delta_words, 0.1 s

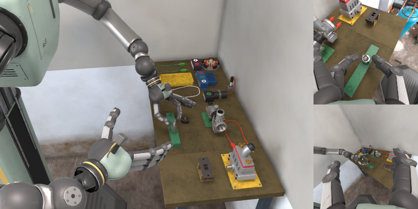R -47 494 494, 52 14 84, 77 35 -53, 126, tips 0 -75 145, 23 74 147, 0 74 147, -23 74 147. L 56 784 857, 46 67 -58, -83 9 -56, 29, tips 0 24 145, 23 -103 129, 0 -23 147, -23 -103 129. Camera 1575, -1 64 77, 100 1 0

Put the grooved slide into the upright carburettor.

R right 0 L right 1 up 3 near 2 tipaway 9 cw 8 tipright 3 open 5t500503500i500500500m500497500r500500500
